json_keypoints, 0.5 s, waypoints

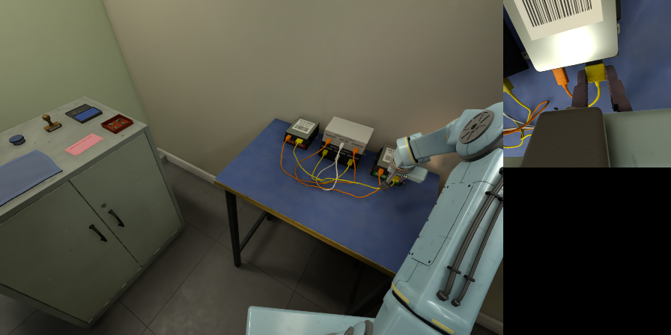R 632 -261 58, 34 -19 -92, -47 -88 1, 24. Base. Camera 20 192 679, 70 6 -71, 9 -100 0
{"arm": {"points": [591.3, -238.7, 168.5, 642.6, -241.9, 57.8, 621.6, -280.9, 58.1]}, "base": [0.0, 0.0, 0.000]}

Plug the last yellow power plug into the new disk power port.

{"arm": {"points": [596.8, -240.8, 167.5, 643.7, -255.5, 57.6, 634.0, -273.5, 57.8]}, "base": [0.1, -0.1, 0.000]}
